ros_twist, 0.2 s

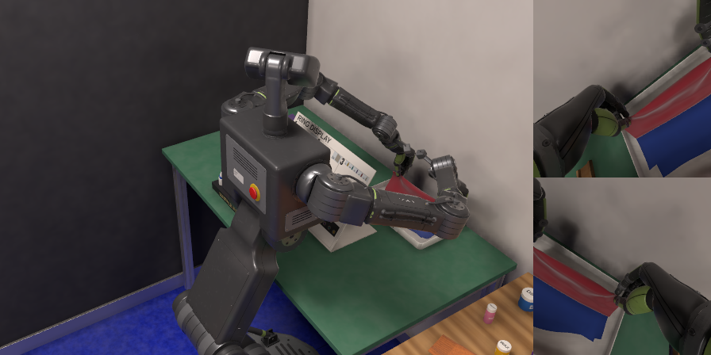R 614 -114 105, -8 11 -99, 100 4 -7, 0, tips 17 39 124, 22 53 124, 4 50 121, -12 55 122, -27 57 109. L 614 91 103, -7 3 -100, -100 7 7, 0, tips 18 -39 125, 21 -53 124, 4 -50 122, -13 -55 122, -28 -57 109. Base. Camera -722 -1112 1347, 44 68 -59, 84 -54 1

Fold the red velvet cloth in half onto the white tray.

right_twist: {linear: {x: -0.050, y: -0.003, z: -0.044}, angular: {x: -0.03, y: 0.17, z: 0.00}}
right_gripper: {position: 0.000}
right_thumb: {thumb_x: 0.000, thumb_y: 0.000, thumb_z: 0.000}
right_index: {index_x: 0.000, index_y: 0.000, index_z: 0.000}
right_middle: {middle_x: 0.000, middle_y: 0.000, middle_z: 0.000}
right_ring: {ring_x: 0.000, ring_y: 0.000, ring_z: 0.000}
right_little: {little_x: 0.000, little_y: 0.000, little_z: 0.000}
left_twist: {linear: {x: -0.050, y: 0.001, z: -0.046}, angular: {x: 0.02, y: 0.17, z: 0.00}}
left_gripper: {position: 0.000}
left_thumb: {thumb_x: 0.000, thumb_y: 0.000, thumb_z: 0.000}
left_index: {index_x: 0.000, index_y: 0.000, index_z: 0.000}
left_middle: {middle_x: 0.000, middle_y: 0.000, middle_z: 0.000}
left_ring: {ring_x: 0.000, ring_y: 0.000, ring_z: 0.000}
left_little: {little_x: 0.000, little_y: 0.000, little_z: 0.000}
cmd_vel: {linear: {x: 0.000, y: 0.000}, angular: {z: 0.00}}
